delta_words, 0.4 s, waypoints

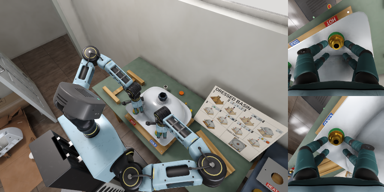R 46 864 344, 0 100 0, 6 0 100, 37, tips 19 -27 131, 19 27 131, -19 26 131, -19 -27 130. L -105 865 512, 0 100 0, -27 0 96, 37, tips 19 26 131, 19 -27 131, -19 -26 131, -19 26 131. Base. Camera 1013, -6 81 58, 100 7 0

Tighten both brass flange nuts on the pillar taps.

R right 0 ccw 1 close 3t500503500i500497500m500498500r500502500 L right 0 ccw 1 close 2t500500500i500503501m500502501r500497500 B499499500
